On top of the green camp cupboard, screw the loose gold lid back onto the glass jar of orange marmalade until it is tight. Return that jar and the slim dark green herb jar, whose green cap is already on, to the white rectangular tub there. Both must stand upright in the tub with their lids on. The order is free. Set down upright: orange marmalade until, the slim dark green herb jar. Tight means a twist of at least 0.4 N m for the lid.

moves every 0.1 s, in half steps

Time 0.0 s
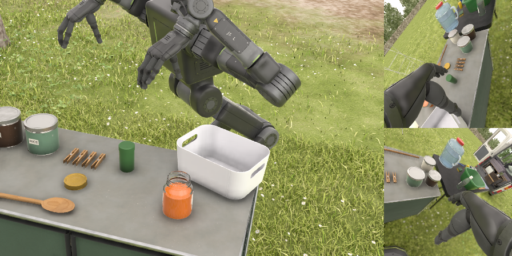C529 R420624601500600500414500450096t515488623i521606624m504606625r487607622l472604602e400584682 L487626542500600500586500550096t515512623i521394624m504394625r487393622l472396602e569625541

R500498502 L500498502m500501500r500501500
L495506494500498500500t500494501i500506501m500506500r500506500l500504502
L486516483500496500500t500489501i500511501m500512500r500512500l500509504
L477530468500494500500t500488501i500512501m500512500r500512500
L467544453500490500500t500494500i500505500m500501500r500506500l500504502e498510498
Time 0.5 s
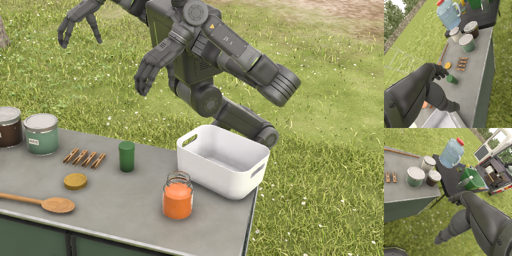C529 R420624601500600500414500450096t515488623i521606624m504606625r487607622l472604602e400584681 L484631537500600501585500553080t515500624i521406626m504406625r488406622l472404606e569625541

Re498506496 L462554444498488500500t500480501i500509501m500504500r500505500l501505502e494510497
L457558438498488500500t500498500i500502500r500503500l501504502e489504495
L455558436498488502500t500499500i500503500m500505500r500504500
L455564436500486500500t500495499i500502500r500502500
L457558440498486500500t502468496i500514500m500507500
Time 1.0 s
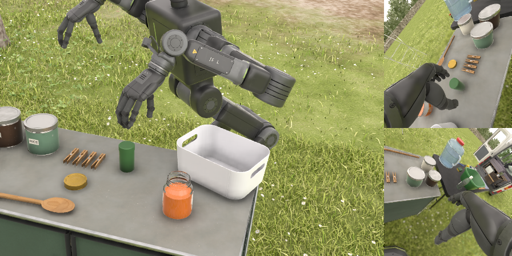C529 R420624601500600500414500450096t515488623i521606624m504606625r487607622l472604602e400585681 L472648519501600501578499563064t515490625i521412626m504409625r488410622l473408608e566625539

L462552448498490502500t500503500i500500499m500502500
R500498504 L474544463498492502500i500496499
L484534478498494502500
L491520491498496502500
hold
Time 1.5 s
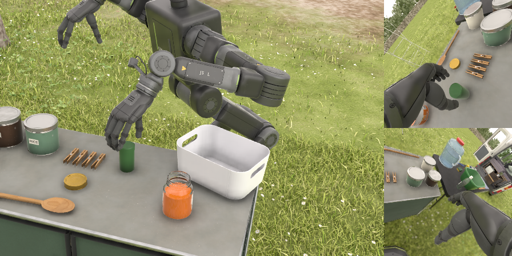C529 R420624601500600500414500450096t515488623i521606624m504606625r487607622l472604602e399585681 L467658512500600500574500567070t515495625i521411625m504411625r488410622l473408608e562624537

L500498502
hold
L500496502
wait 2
L500494504
hold
L500494504
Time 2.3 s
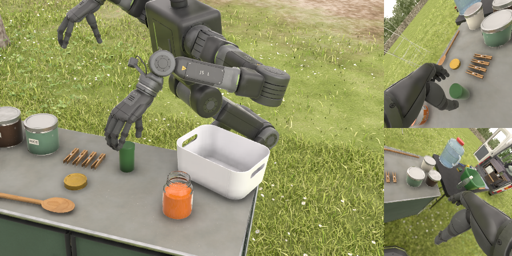C529 R420624601500600500414500450096t515488623i521606624m504606625r487607622l472604602e399585681 L466658512500600500574500567070t515496625i521411625m504411625r488410622l473408608e562624537

hold
hold
L503516508t500499499i500504500m500503500r500503500l500505501
L503536512500500498500t500497499i500506500m500505500r500505500l500508501
L503544512t500496500i500506500m500505500r500505500
L503538508500498500500t500494500i500506500m500505500r500505500l500505500
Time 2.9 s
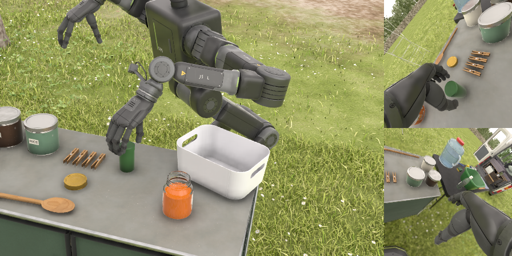C529 R420624601500600500414500450096t515488623i521606624m504606625r487607622l472604602e399585681 L467664513500600500574500567063t515493624i521417625m504415625r488415622l473416609e563625537

L503530506t500494500i500505500m500505500r500505500l500505500
L500520504i500505500m500505500r500505500l500505500
L500508502t500495500i500505500m500505500r500505500l500505500
Lt500496500i500505500m500505500r500505500l500505500
Lt500495500i500505500m500505500r500505500l500505500
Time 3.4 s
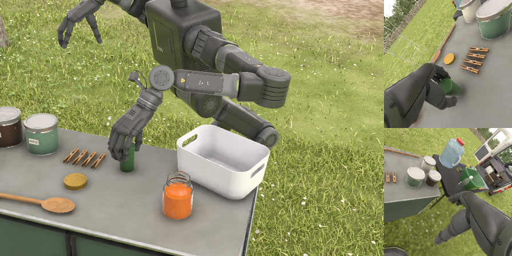C529 R420624601500600500414500450096t515488623i521606624m504606625r487607622l472604602e400585681 L467669514500600500573500568047t515485624i521425625m504423625r488422622l473423609e564625538

Lt500496500i500504500m500505500r500505500l500505500
Lt500496500i500504500m500505500r500505500l500505500
Lt500496500i500504500m500505500r500505500l500505500
Lt500496500i500504500m500505500r500505500l500505500
Lt500501500i500499500m500505500r500505500l500505500
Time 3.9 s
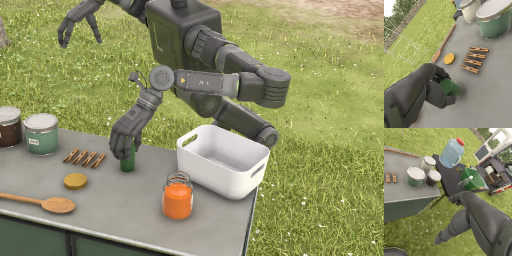C529 R420624601500600500414500450096t515488623i521606624m504606625r487607622l472604602e399585681 L467669513500600500573500568037t515482624i521429625m504430626r488430622l473431609e564626538

Lt500497500i500501500m500501500r500505500l500502500
Lt500491499i500504499m500501499
Lt501487498i500506499m500501499
Lt500490498i500504499
L500494502t501490498i500505499m500503499
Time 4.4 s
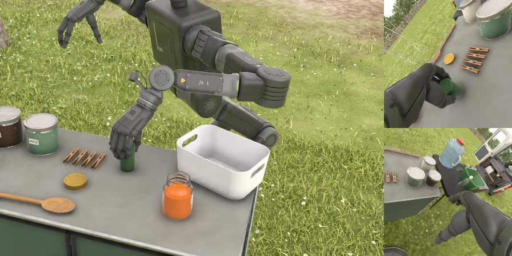C529 R420624601500600500414500450096t515488623i521606624m504606625r487607622l472604602e399585681 L467669513500600500573500568035t515480624i521429625m504430626r488435622l472433609e564626538

L500478502i500506499m500504499
L500456502
L500430504i499507499
L502412504
L508402501t501490498
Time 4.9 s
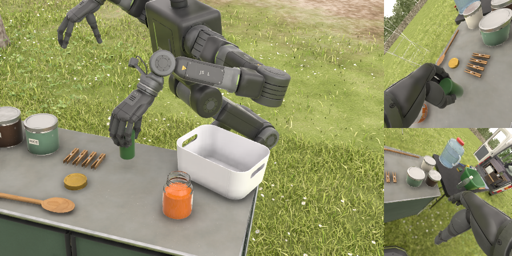C529 R420624601500600500414500450096t515488623i521606624m504606625r487607622l472604602e399585681 L467659514500600500573500568035t515479624i521429626m504430626r488435622l472433609e562624537

L522402500
L552420494t500489498i500507498
L581446489t500488498i500508498
L599474487t501487498m500504498
L605490487e548558537
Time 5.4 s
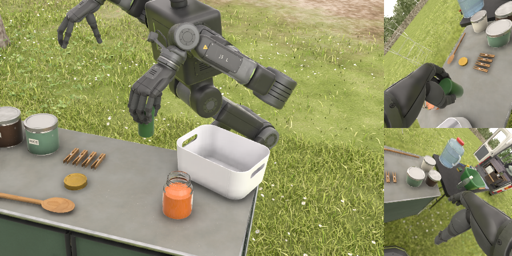C529 R420624601500600500414500450096t515488623i521606624m504606625r487607622l472604602e399585681 L483639511500600500573500568035t515479624i521429625m504430625r488435622l472433609e569628541

L605496487e549558541
L603498487e543550542
L605496487e539544542
L607498489500502498500e533544541
L605496487e528534537
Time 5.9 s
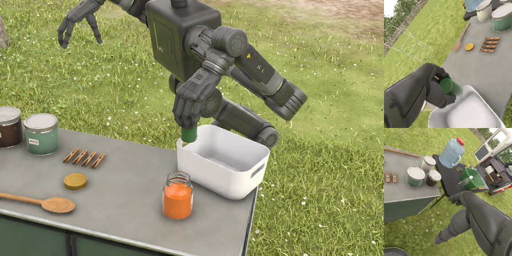C529 R420624601500600500414500450096t515488623i521606624m504606625r487607622l472604602e399585681 L511639507500600500574500567035t515479624i521429625m504431625r488435622l472433609e579642552

L605496487
L605498487
L601500487e522516532
L581510489e526508535
L560516494e524508534
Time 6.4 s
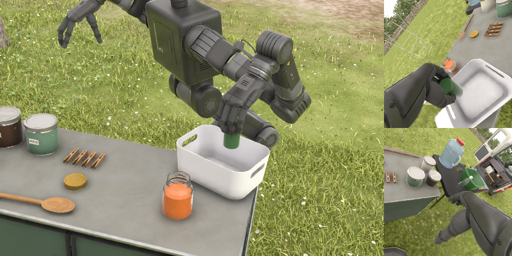C529 R421624601500600500414500450096t515488623i521606624m504606625r487607622l472604602e399585681 L538640503500600500574500567035t515479624i521429625m504431625r488435622l472433609e586648561

L530510497
L508502499
hold
hold
hold
hold
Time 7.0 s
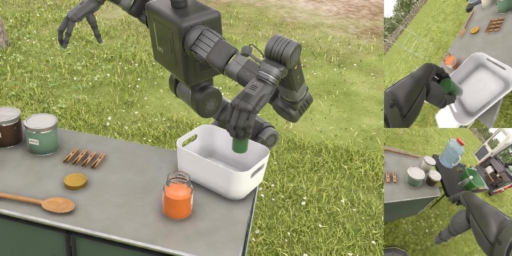C529 R421624601500600500414500450096t515488623i521606624m504606625r487607622l472604602e399585681 L542642502500600500574500567035t515479624i521429625m504431625r488435622l472433609e587648563

L498526502
L498558504
L500584504
L500594504
L500582504
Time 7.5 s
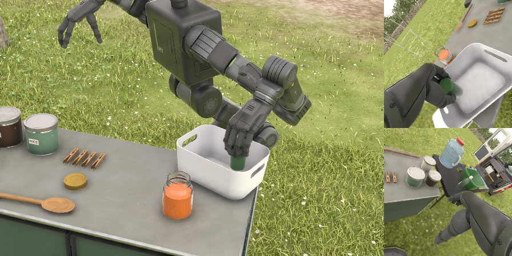C529 R421624601500600500414500450096t515488623i521606624m504606625r487607622l472604602e399585681 L542658502501600500574499567035t515479624i521429625m504431625r488435622l472433609e589656571

L498560502
L498536502
L498522502e503506514
hold
L500500502
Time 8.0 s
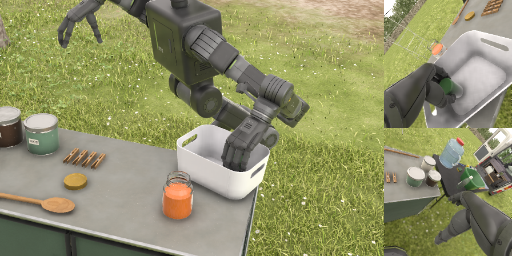C529 R421624602500600500414500450096t515488623i521606624m504606625r487607622l472604602e399585681 L541668503500600500574500567035t515479624i521429625m504431625r488435622l472433609e590660576

hold
hold
L500496500500498502500t500490499i499507499m501503500
Lt500497500i500502500m500501500
L498498502t500501500i500499500m500499500r500499500
Li500499500r500498500l500498500
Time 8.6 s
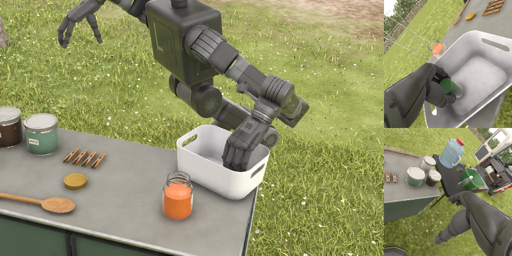C529 R421624601500600500414500450096t515488623i521606624m504606625r487607622l472604602e399585681 L542668503499600500574500568037t515480625i521429626m504430625r488435622l472433609e590660576

Lt500502500i500498500m500498500r500497500l500497500
L500494502t500502500i500498500m500497500r500497500l500496500
L500480502t500505500i500494500m500494500r500493500l500493500
L498460500t500510500i500489500m500489500r500485500l500483500
L494440499t500514500i500485500m500485500r500480500l500480499
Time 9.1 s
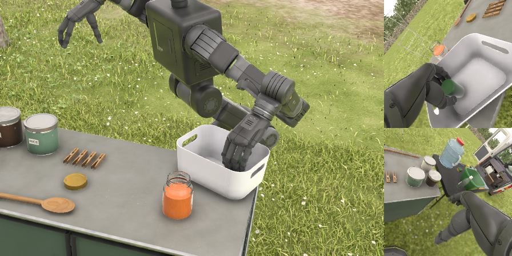C529 R421624601500600500414500450096t515488623i521606624m504606625r487607622l472604602e399585681 L542665503500600500573500568050t515486625i521422626m504422625r488426622l472423610e589659574

L489426493t500516500i500483500m500483500r500480500l500481497
L471428477498498500500m500487500r500486500l500489497
L452440461500496500500
L436460448500496498500
L429480441500496498500
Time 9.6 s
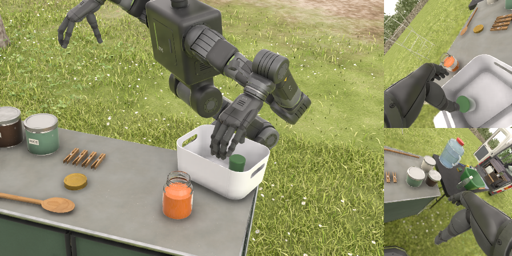C529 R421624601500600500414500450096t515488623i521606624m504606625r487607622l472604602e399585681 L532649495500600500572500569083t515502625i521405626m504405625r488404622l472404607e585648560

L427490439498496500500e470456449
L427492439498494502500e469452451
L427492441e465452453
L429492441498496500500
L434494445498496500500
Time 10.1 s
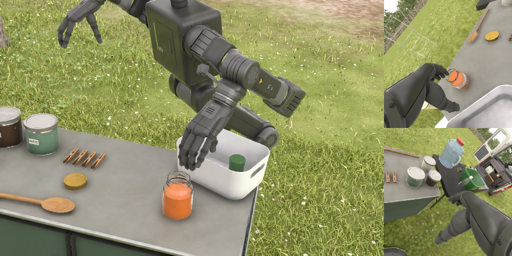C529 R421624601500600500414500450096t515488623i521606624m504606625r487607622l472604602e399585681 L513647478500600500569500572083t515502625i521405626m504404625r488404622l472404606e575635546

L445500454498496500500
L460506468498496500500
L476510482
L491506493
hold
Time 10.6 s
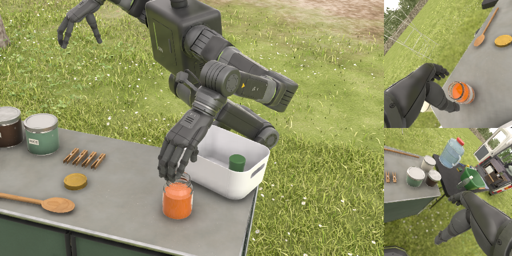C529 R420624601500600500414500450096t515488623i521606624m504606625r487607622l472604602e399585681 L503649470500600500568500574083t515502625i521405626m504404625r488404622l472404606e569629541

hold
hold
L500512504t500496500i500503500m500505500r500504500l500504502
L498530504
L500536504t500496500i500503500m500505500r500504500
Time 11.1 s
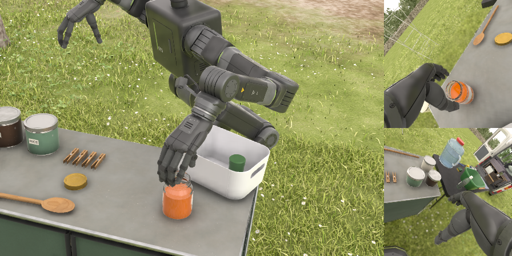C529 R420624601500600500414500450096t515488623i521606624m504606625r487607622l472604602e399585681 L503653470500600500568500574076t515499625i521407626m504409625r488408622l472407608e569630541

L500532504t500497500i500503500m500505500r500504500l500503501
L500522504t500496500i500503500m500505500r500504500l500507501
L500514504i500503500m500505500r500504500l500507501
L502506502t500496500i500503500m500505500r500504500l500506500
Lt500497500i500503500m500505500r500505500l500505500
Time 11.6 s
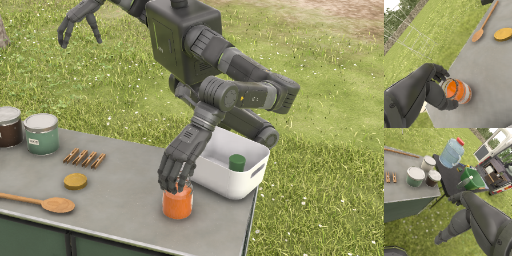C529 R420624601500600500414500450096t515488623i521606624m504606625r487607622l472604602e399585681 L503659470500600500568500574065t515494625i521412626m504416625r488414622l472416609e571632542

L500498502t500496500i500503500m500505500r500505500l500505500
Lt500496500i500503500m500505500r500505500l500505500
L500496504t500496500i500504500m500505500r500505500l500505500
Lt500496500i500504500m500505500r500505500l500505500
Lt500496500i500504500m500505500r500505500l500505500
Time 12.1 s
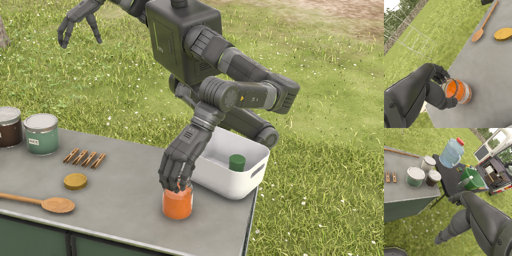C529 R420624601500600500414500450096t515488623i521606624m504606625r487607622l472604602e399585681 L503659470500600500568500574054t515489625i521417626m504423626r488422622l472425609e571632543

Lt500496500i500504500m500501500r500505500l500505500
Lt500501500i500504500r500505500l501505500
Li500505500r500505500l501505500
Li500505500r500506500l500505500
Lt500499500i500501500r500502500l500502500
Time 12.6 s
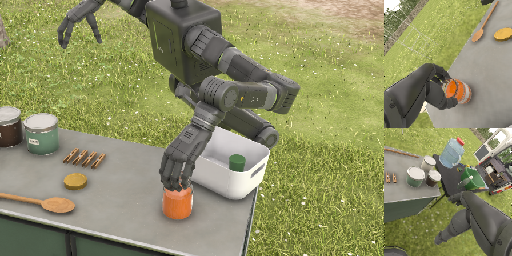C529 R420624601500600500414500450096t515488623i521606624m504606625r487607622l472604602e399585681 L503659470500600500568501574052t515489625i521423626m504423626r488430622l472432609e571632543

Lt501490499i500504499m500503499r500499500l500495500
Lt501482498i500508499m501506499
Lt502477496i500512498m501507498
Lm501508498
Lt502478496i499515497m500510497r500502500l500502500
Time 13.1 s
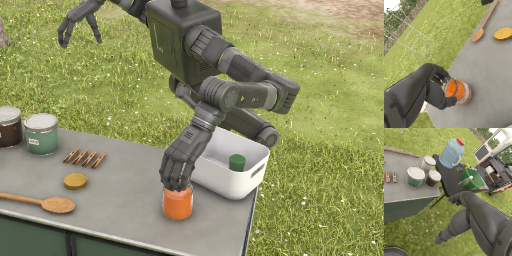C529 R420624601500600500414500450096t515488623i521606624m504606625r487607622l472604602e399585681 L503659470500600500568500574048t515485624i522423626m504423626r488428622l473427609e571632543

hold
L500496504m500510498
hold
hold
R507508489493498495500 L498478504
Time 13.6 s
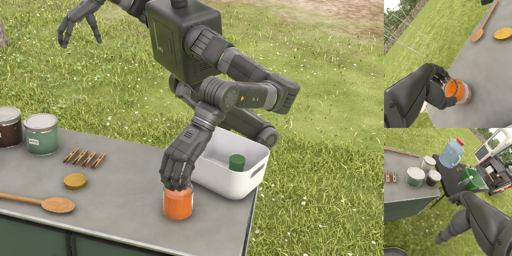C529 R421624601501600499414500450096t515488623i521606624m504606625r487607622l472604602e399585681 L503658470500600500568500574048t515486624i521423625m503423626r488430622l472429609e571632543

R515518472487494487500 L497458508
R523530453480490480500 L486440524500502500500
R528538443473488475500 L477434545
R531544432469486471500 L463450566500504500500
R534548426466484467500 L455472583
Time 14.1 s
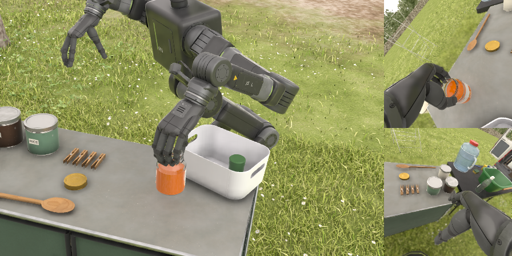C529 R428634585523595479420506440096t515488623i521606624m504606625r487607622l472604602e395597678 L497647481500600500569500572048t515486624i521423625m503424626r488430622l472429609e570631542

R536550422464484468500 L451490590500504500500e509502505
R538552422464484468500 L449496592500506500500e504498504
R538552424464484468500 L451498590e504496502
R538552422464484466500 L451496592502504502500t500477496i500514498
R536552422464484466500 L449496592502506500500
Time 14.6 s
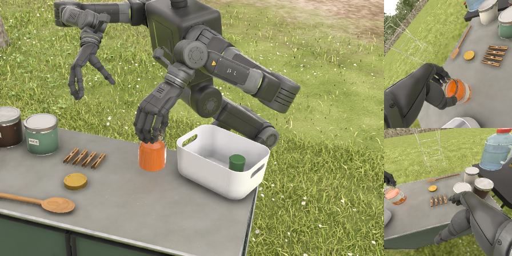C529 R439647562554573459433508427096t515488623i521606624m504606625r487607622l472604602e393621671 L484647504500600500572500570048t515486624i521423626m503424626r488430622l472429609e571631542

R536554422464486468500 L449496590502506500500
R540554421464486468500 L449500590
R544552423466484467500 L451504588500504500500
R545546433469486471500 L460518577500504500500
R547540447473490475500e542550461 L468534560
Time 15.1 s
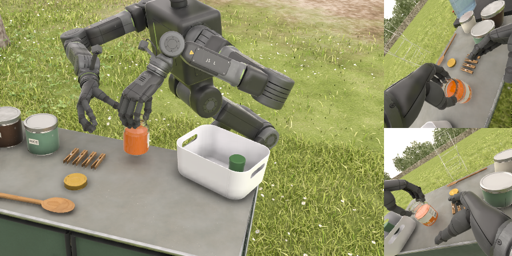C529 R451660542577541451445502416096t515488623i521606624m504606625r487607622l472604602e401646662 L472651526500600500574500567048t515486624i522423626m503424626r488430622l472429609e565627539

R540528464482494484500e531520467 L482540536
R530514477489498491500e521508474 L494534517
R517506490e514508484 L499524506
Re507506493 L500512504
R500496504500500500500
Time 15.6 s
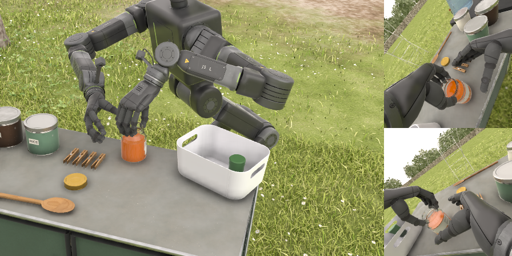C529 R456663537580533450447500415096t515488623i521606624m504606625r487607622l472604602e406649657 L470659529500600500574500567048t515486624i522423626m504424626r488430622l472429609e565627538

R500498504
hold
hold
hold
hold
R500496504
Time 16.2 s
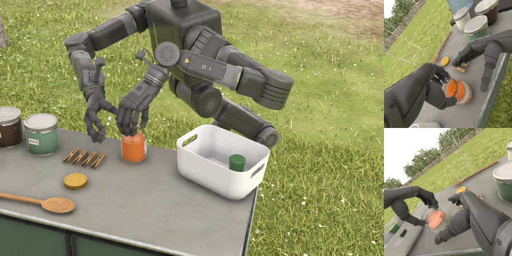C529 R456663537580533450447500415096t515488623i521606624m504606625r487607622l472604602e405649657 L470659529500600500574500567048t515486624i522423626m504424626r488430622l472429609e565627539

R500494504
hold
R502496504
hold
hold
L500500502t501489499i499507499m501505499
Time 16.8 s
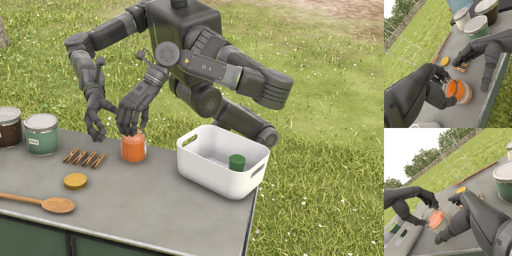C529 R456663538580533450447500415096t515488623i521606624m504606625r487607622l472604602e405649657 L470658529500600500574500567048t515486624i522423626m504424626r488430622l472429609e565627539

Lt500501500i500501500m500501500
Li500499500m500499500r500499500l500499500
Lt499501500i500498500m500498500r500498500l500498500
Lt499501500i500497500m500497500r500497500l500497500
L500494502t500502500i500497500m500496500r500496500l500496500
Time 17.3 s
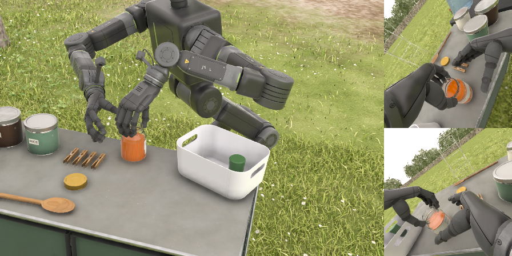C529 R456663538580533450447500415096t515488623i521606624m504606625r487607622l472604602e405649657 L470659529500600500574500567054t515489625i522421626m504421626r488428622l472427609e565627539

L500478502t500506500i500492500m500491500r500488500l500487500
L498458500t500510500i500488500m500487500r500482500l501484499
L489440491500494500500t500514500i500485500m500484500r500479500l501483497
L478436478500486500500i499488499m500488499r500484499l500489497
L457464458500472500500
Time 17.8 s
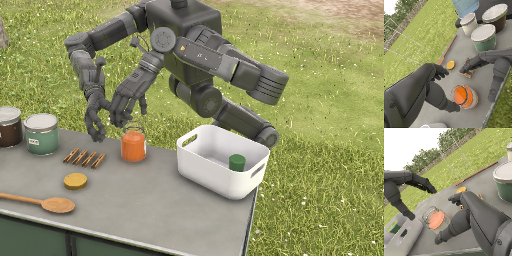C529 R456662538580533450447500415096t515488623i521606624m504606625r487607622l472604602e405649657 L466647525500600500569500572087t515505625i521403625m504403626r488403622l473405607e560622536

L441498440500460500500l500497499
L437522434500454500500r500499500l500497499e423460474
L437530434498454500500e419466478
L437532434498454500500l500498499e414466483
L437532434498452500500e408458490
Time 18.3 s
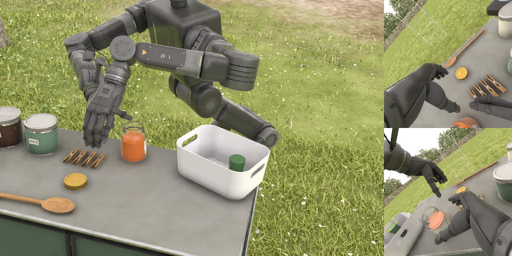C529 R456663538580533450447500415096t515488623i521606624m504606625r487607622l472604602e405649657 L449654507500600501534499594089t515505625i521401625m504401625r488401621l473402606e540611530

L437536434498452500500e401456496
L439538436498454500500e398462503
L450546449498458500500e404478506
L464550464498462500500l499498499e414488509
L482546480498472502500e443494508
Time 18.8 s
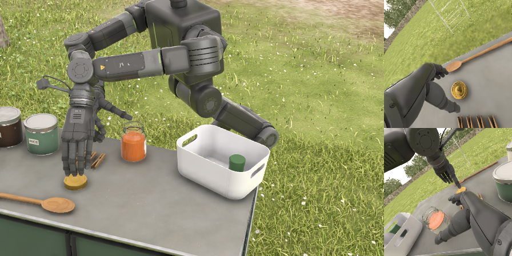C529 R456663538580533450447500415096t515488623i521606624m504606625r487607622l472604602e405649657 L436666493501600501496499600089t515505625i521401625m504401625r488401621l473403606e514603531

L495534492498482502500e470504503
L502518500498490500500
hold
hold
R523506491t500502501i500498501m500497500r500497500l500498501 L501514506t500498500i500505500m500503500r500503500l500503501
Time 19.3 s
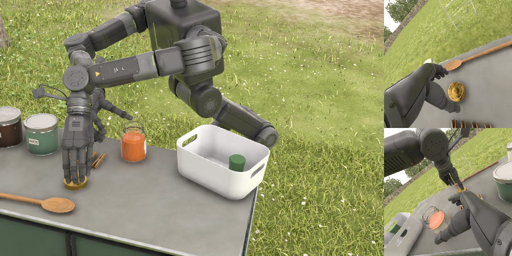C529 R456663538580533450447500415096t515488623i521606624m504606625r487607622l472604602e405649657 L435670492500600500490500599089t515505625i521402625m504401625r488401621l473403606e510603531

R544518477t500505501i500495501m500495500r500495500l500497502 L499532506t500496500i500507500m500505500r500505500l500505502
R559524470t500504501m500495500r500495500 L501540506t500496500i500507500m500505500r500505500l500505502
R555520470500500502500t500506501i500494500m500495500r500495500 L500532504t500496499i500507500m500505500r500505500l499506501e486500501
R544514477t500506500i500495500m500495500r500495500l500497502 L500524504t500496499i500507500m500505500r500505500l499504500e486496503
R529508485i500495500m500495500r500495500l500496502 L498514504t500495500i500507500m500505500r500505500l500502500
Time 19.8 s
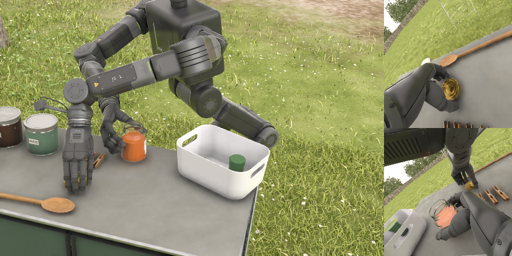C529 R469668530580534450447500415085t515497625i521596625m504598625r488598622l472600605e416656649 L435679493500600500490500599072t515498624i521414625m504409625r488409621l473417611e507604531

R513504495t500504500i500495500m500495500r500495500 Lt500494500i500506500m500505500r500505500l500498499
Rt500505500i500495500m500495500r500495500l500498501 Lt500493500i500506500m500505500r500505500l499497498
Rt500506500i500495500m500495500r500495500l500498501 Lt500494500i500506500m500505500r500505500l499497498
Ri500495500m500495500r500495500 Lt500494500i500505500m500505500r500505500l499492498
Rt500505500i500495500m500495500r500495500l501497501 Lt500499500i500500501m500505500r500505500
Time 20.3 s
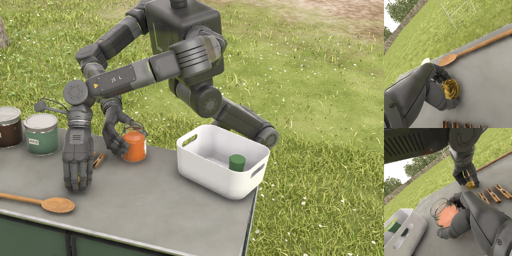C529 R471669529580534450447500415070t515504624i521588625m504590625r488590622l472596607e418657648 L435680493500600500490500599058t515491624i521421625m504417625r488417621l473414610e507605531

Rt500505500i500495500m500495500r500495500l501496502 Lm500505500r500505500
Rt500505500i500495500m500495500r500495500 Lm500505500r500505500
Rt500499500i500499500m500495500r500499500l500496502 Lm500505500r500505500
Rt500505500i500498500m500499500l500491501 Lt500495500i500502499m501500500r500504500
Rt500511500i500496500r500499500 Lt500489500i500505499
